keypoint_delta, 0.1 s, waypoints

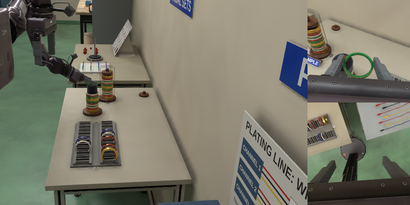R -325 310 1074, 0 100 0, -6 0 -100, 110. L -309 656 1819, 79 49 38, 46 -6 -89, 68. Base. Camera 858, 2 39 92, 100 -5 0

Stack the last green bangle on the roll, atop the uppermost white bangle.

R500500500501500500501500500 L494510528501491503516482493 B500500500
